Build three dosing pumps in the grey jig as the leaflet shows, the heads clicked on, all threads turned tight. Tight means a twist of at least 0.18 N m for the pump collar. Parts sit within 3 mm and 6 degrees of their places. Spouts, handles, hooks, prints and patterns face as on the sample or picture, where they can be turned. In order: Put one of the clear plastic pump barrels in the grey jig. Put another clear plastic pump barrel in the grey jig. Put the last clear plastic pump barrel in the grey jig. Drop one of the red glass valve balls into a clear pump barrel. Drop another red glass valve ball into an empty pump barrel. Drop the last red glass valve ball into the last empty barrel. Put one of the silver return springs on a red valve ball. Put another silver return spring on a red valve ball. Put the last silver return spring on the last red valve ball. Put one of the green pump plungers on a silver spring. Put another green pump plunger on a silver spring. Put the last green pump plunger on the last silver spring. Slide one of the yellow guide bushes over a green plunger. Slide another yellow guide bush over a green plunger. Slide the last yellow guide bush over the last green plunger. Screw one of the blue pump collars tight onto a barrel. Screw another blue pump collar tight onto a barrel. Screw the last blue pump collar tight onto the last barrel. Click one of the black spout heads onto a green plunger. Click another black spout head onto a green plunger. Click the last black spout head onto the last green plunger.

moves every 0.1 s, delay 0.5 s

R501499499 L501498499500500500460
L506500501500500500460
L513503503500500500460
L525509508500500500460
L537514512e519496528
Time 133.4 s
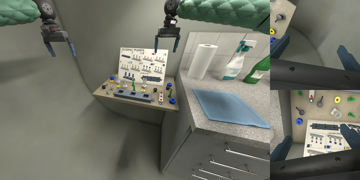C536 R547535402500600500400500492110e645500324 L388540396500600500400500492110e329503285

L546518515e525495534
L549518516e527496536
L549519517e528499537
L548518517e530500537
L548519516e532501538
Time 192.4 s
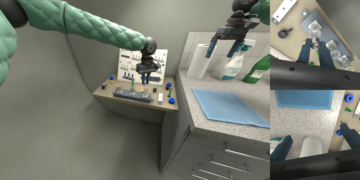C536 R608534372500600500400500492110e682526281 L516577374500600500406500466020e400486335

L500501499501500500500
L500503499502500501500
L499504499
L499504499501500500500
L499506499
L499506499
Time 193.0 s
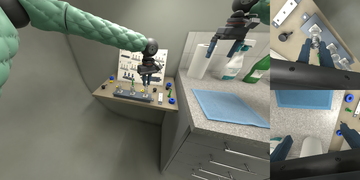C536 R608534372500600500400500492110e682526281 L517578373500600500406500466020e401486336

L499506499
L499505499
hold
hold
hold
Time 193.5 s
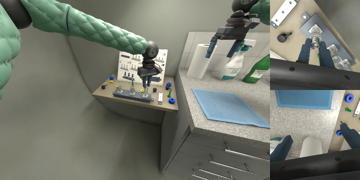C536 R608534372500600500400500492110e682526281 L517581373499600502406500466020e402486336

L499499499500500500511
L499499499
hold
hold
hold
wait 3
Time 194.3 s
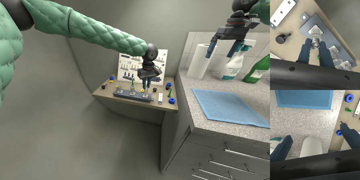C536 R608534372500600500400500492110e682526281 L517583373499600502406500466020e402487337

L500496499
L501491499
L510489500500500500496e513498503
L523493502e527501508
L535498503e537506513
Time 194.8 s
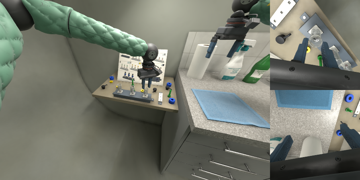C536 R608534372500600500400500492110e682526281 L517583373499600502406500466031e402487337

L543503505e544511516
L546505505499500499500e547513516
L547505505e548514515
L545504505e547515513
L543505504e546516511
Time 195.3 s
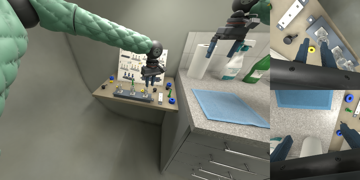C535 R608534372500600500400500492110e682526281 L524580374499600502406500466027e407486338

L537506503500500499500e541516509
L529506503
L519507502
L509507500
L503504500
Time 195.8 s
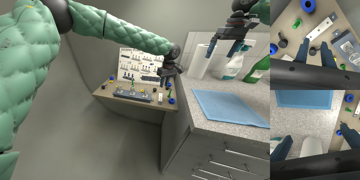C536 R608535372500600500400500492110e681526281 L549584377499600501406500466027e430490344

L500501499
hold
hold
hold
L499505498
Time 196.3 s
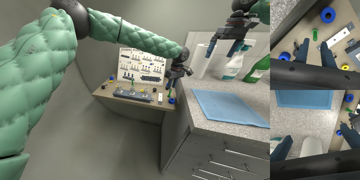C536 R608534372500600500400500492110e681526281 L561588379500600500406500466027e443495346

L499511498
L499516499
L499518499e509514506
L499514499e509512505
L499507499500500500481e507510504
L499502499
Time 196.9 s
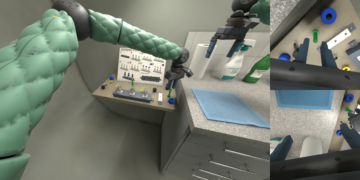C536 R608534372500600500400500492110e681526281 L561590378500600500406500466027e443496347

L499500499
hold
L499499499
L499499499500500500497
hold
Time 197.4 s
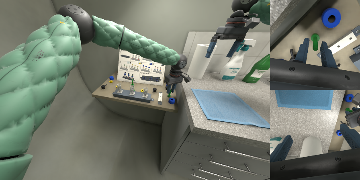C536 R608534372500600500400500492110e681526281 L561598378500600500406500466019e445499348

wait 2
L499492499
L496483498
L485475497
L471471495e476488495
L459470494e466485493
L455470493e462486492
L453471493e460489491
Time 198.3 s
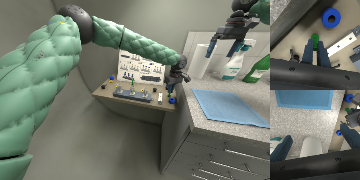C536 R608534372500600500400500492110e681526281 L561597378500600500406500466010e444499348

L453472493e459490489
L454474493e461492488
L457476493e464494488
L463485494e471499492
L470493495e478502495
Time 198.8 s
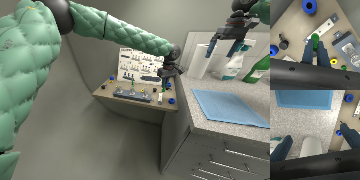C536 R608534372500600500400500492110e681526281 L545583376500600501406501466010e428490343

L482502497
L492506498
L497505499
hold
hold
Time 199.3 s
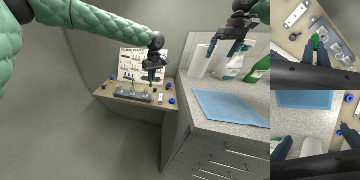C536 R608534372500600500400500492110e682526281 L522570373500600501406501466010e404483335

hold
L499501498
L499503498
L499504499
L499505499
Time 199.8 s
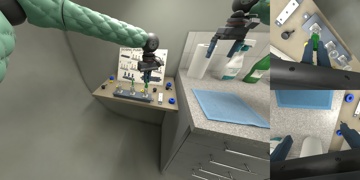C536 R608534372500600500400500492110e682526281 L517572373500600500406500466010e400484334

L499506499
L499507499
L499508499
L499508499
L499508499
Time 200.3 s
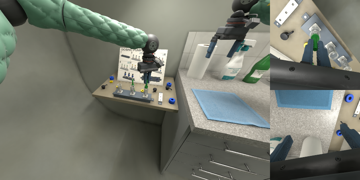C536 R608534372500600500400500492110e682526281 L517574372500600500406500466010e400485335

L499507499
hold
hold
hold
L499499499
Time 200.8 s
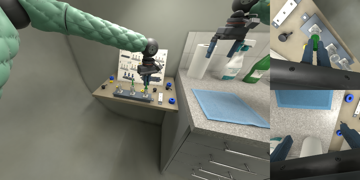C536 R608534372500600500400500492110e682526281 L517578373500600500406500466010e401487336

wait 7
L499499499500500500511
hold
hold
hold
L499497499
L499491498
L499485498
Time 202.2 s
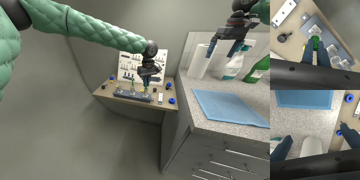C536 R608534372500600500400500492110e682526281 L517580373500600500406500466010e400488337

L498478500
L495476504500500500506
L488485512e497501499
L481498519
L475512526
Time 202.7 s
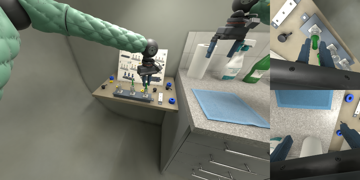C536 R608534372500600500400500492110e682526281 L517578372500600500406500466021e400487336

L471521530
L470524530e491522510
L473522527e492519508
L479520521e495518508
L486517514
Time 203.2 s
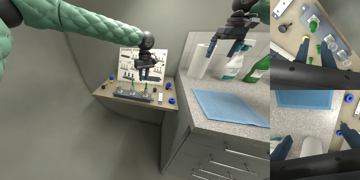C535 R608534372500600500400500492110e682526281 L511571379500600500406500466027e396486334

L491513508
L495509503
hold
L499499499
hold
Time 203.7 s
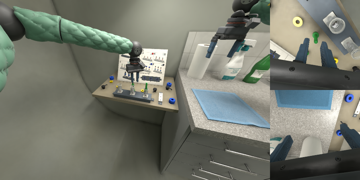C536 R609534372500600500400500492110e682526281 L498584393500600500406500466027e389495337

hold
L499505499
L499512499
L499517499
L499517499
L499513499e506509507
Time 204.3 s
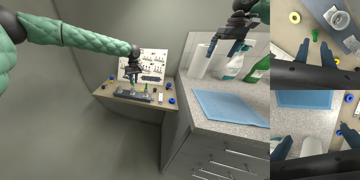C536 R609534372500600500400500492110e682526281 L496588395500600500406500466027e388498338

L499508499500499500481e506505505
L499503498
hold
L499499499
hold
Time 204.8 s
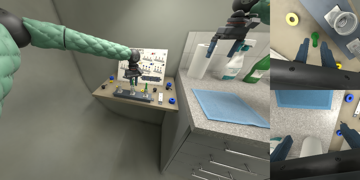C536 R608534372500600500400500492110e682526281 L496595395500600500406500466027e388502340

hold
L500499499500500500497
hold
hold
hold
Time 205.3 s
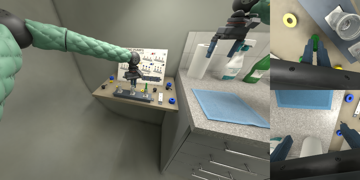C536 R608534372500600500400500492110e682526281 L496598395500600500406500465010e389502340

L499491499
L499481499
L499467497
L498457494e500484492
L498454489e499481490
L498457483e497484490
L497467476e495487490
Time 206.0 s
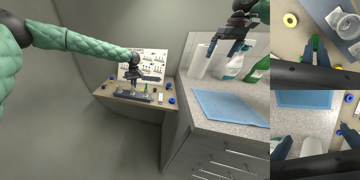C536 R609534372500600500400500492110e682526281 L496596395500600500406500465009e389501340

L496477472e494490490
L496487473e494494493
L496498476e496499497
L498505485e499503502
L499507493e502506505
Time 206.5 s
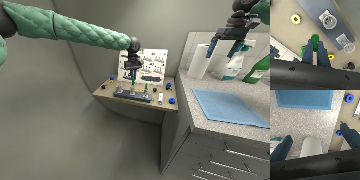C536 R609534372500600500400500492110e682526281 L496576391500600500406500465009e386492333

L499505498e503505506
hold
hold
hold
L499500499
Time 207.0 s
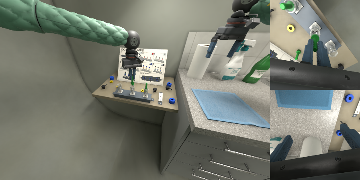C535 R609534372500600500400500492110e682526281 L494571379500600500406500465009e381487328

L500502499
L500504499
L499505499
L499506499
L499507499
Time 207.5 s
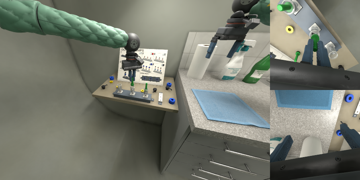C536 R609535372500600500400500492110e682526281 L494573378500600500406500465009e381488329

L499508498
L499509498
L499509499
L500507499
L500504498
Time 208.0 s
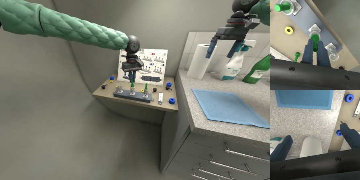C536 R609535372500600500400500492110e682526281 L494576379500600500406500465009e381489330

hold
hold
L499499499
hold
hold
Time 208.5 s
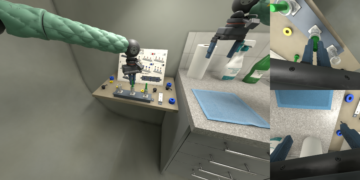C536 R609535372500600500400500492110e682526281 L494580379500600500406500465009e382491331

hold
hold
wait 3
L499499499500500500511
hold
hold
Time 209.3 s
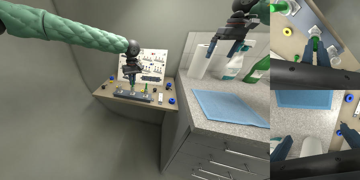C536 R609535372500600500400500492110e682526281 L494580379500600500406500465009e382491331

hold
L499496499
L499490498
L499483499
L499477502
L499476508500500499506
L499486521e509503506
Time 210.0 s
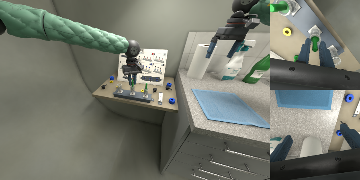C536 R609535372500600500400500492110e682526281 L494580379500600500406499465020e382491331

L499501533e514510513
L499513543e518518520
L498521546e519523523
L497523547e520525523
L498522543e520525522
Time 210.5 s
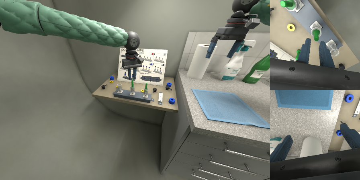C535 R609534372500600500400500492110e682526281 L494571382500600500406500465025e381489330

L499520536e519524520
L499517525e515520515
L499514514
L499509506
L499504502
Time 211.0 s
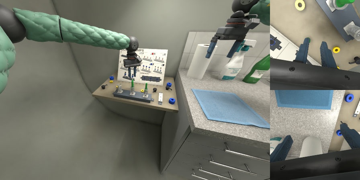C536 R608535372500600500400500492110e682526281 L494580406500600499406500465026e388497337

hold
L499498499
hold
L499500499
L499505499
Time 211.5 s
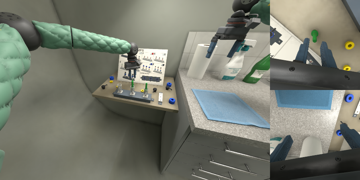C536 R608534371500600500400500492110e682526280 L494588416500600499406500465026e393504343

L499511499
L499516499
L500518499e509511508
L500514499e508510507
L500507499501501500481
L498503498
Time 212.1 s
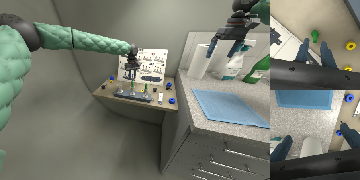C536 R608534372500600500400500492110e682526281 L494590416500600500406500465026e393505343

hold
L499499499
hold
L500499499500500500497
hold
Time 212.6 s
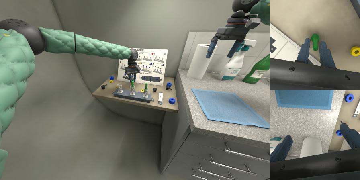C536 R609535371500600500400500492110e682526280 L494598416500600500406500466012e393508345

L499499499
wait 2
L499492499
L498484497
L492476489
L485471479e487486489
L479469472
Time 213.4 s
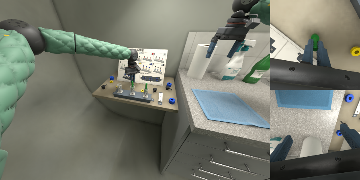C536 R608535372500600500400500492110e682526280 L494598416500600500406500466009e393509345

L476469467
L474470465
L474471464e474486478
L476474467e478487479
L478477469
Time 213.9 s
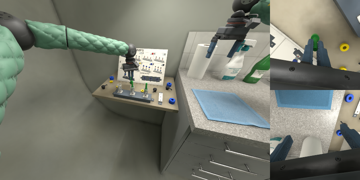C536 R608534371500600500400500492110e682526280 L490587410500600501406500466009e388504340

L480485473
L484495479
L490502487
L496506494
L499504498
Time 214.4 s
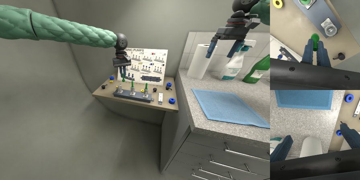C536 R609534372500600500400500492110e682526281 L477573392500600501406501466009e372494327

hold
hold
hold
L499501499
L499503499
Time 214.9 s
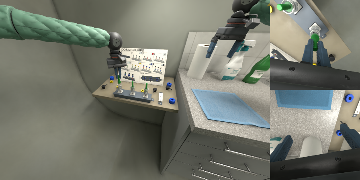C536 R609534372500600500400500492110e682526281 L471572385500600500406500466009e364493321

L500505499
L500505499
L499506499e506502506
L499508499
L499508499
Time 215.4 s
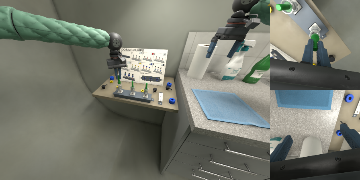C535 R609534372500600500400500492110e682526281 L471573385500600500406500466009e364494321

L499509499
L499509499
L499508498
hold
hold
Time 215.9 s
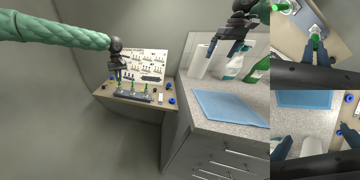C535 R609535372500600500400500492110e682526281 L471577385500600500406500466009e364494322

hold
L499499499
hold
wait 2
L499499499500500500511
hold
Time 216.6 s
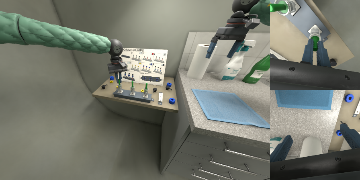C535 R609535372500600500400500492110e682526281 L471580385500600500406500466009e364496323

hold
hold
L500496498
L500490498
L499485499
L497481502
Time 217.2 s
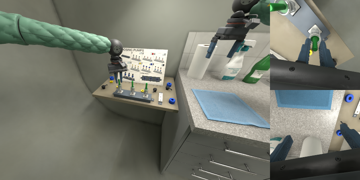C536 R609534372500600500400500492110e682526281 L471580385500600500406500466020e364496323

L494484507500500500524
L488497518e503504505
L482509528
L478517533
L476521536
L476521536e504519514
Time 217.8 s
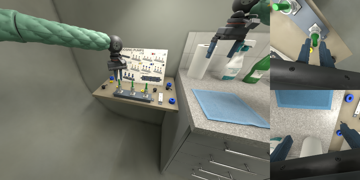C536 R609534372500600500400500492110e682526281 L471575385500600500406500466020e364495321

L475521537e506518514
L476520536e507520515
L477521536e508522516
L477521536e509522517
L479519531e509520515
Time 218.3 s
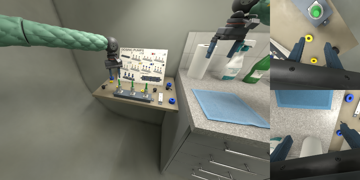C536 R609535372500600500400500492110e682526281 L462580401500600500406500466044e363501324

L483517524
L489514516
L494510508
L497506503
hold
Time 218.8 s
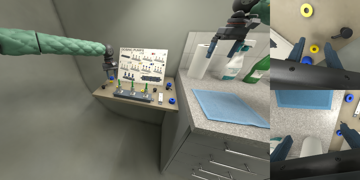C536 R609535372500600500400500492110e682526280 L449592421500600500406500466044e364510330

hold
hold
L499503499
L500507500
L500510500
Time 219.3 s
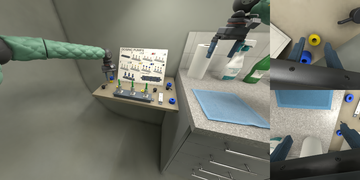C536 R609534371500600500400500492110e683526280 L444600429500600500406500466044e366515333

L499510499
L499507499
L499504499500500500481
Le507503506
L499500499
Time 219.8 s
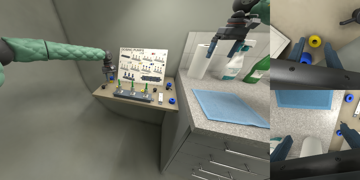C536 R609534372500600500400500492110e682526280 L444602430500600500406500466044e366517333

L500499499
hold
hold
hold
hold
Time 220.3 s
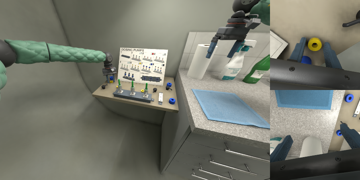C536 R609535371500600500400500492110e683526280 L444606430500600500406500466030e366518334

L499500499500500500497
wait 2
L499492498
L501483496
L507474487
L513468476e501484494
L518466467e501480492
L521468463e500482492
L522468461e501483493
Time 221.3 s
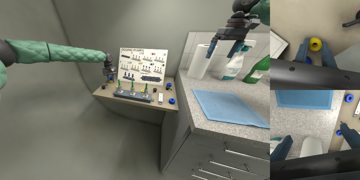C536 R609535372500600500400500492110e682526280 L444605430500600500406500466028e366518334

L522469461e502483493
L523469461e503482493
L523469461e505483494
L522469462e505484494
L520474464e506486495
